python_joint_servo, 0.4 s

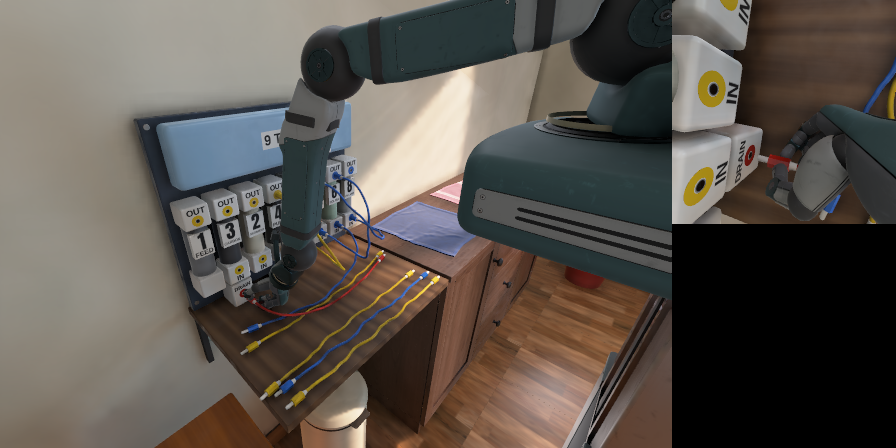R joints -20 89 82 -23 142, 609 210 29, 65 63 -42, -3 -53 -85, 2, tips 18 35 107, 18 59 109, 7 45 63. Torso joints 920. Camera 13 476 550, 64 -62 -45, -70 -71 -2
arm.servo_j([-0.350, 1.550, 1.435, -0.409, 2.482])
arm.gripper.move(0.002)
arm.move_thumb(0.018, 0.035, 0.107)
arm.move_index(0.018, 0.059, 0.109)
arm.move_middle(0.007, 0.045, 0.063)
torso.move(0.920)

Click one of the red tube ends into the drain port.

arm.servo_j([-0.345, 1.558, 1.402, -0.383, 2.488])
arm.gripper.move(0.000)
arm.move_thumb(0.022, 0.063, 0.085)
arm.move_index(0.025, 0.031, 0.086)
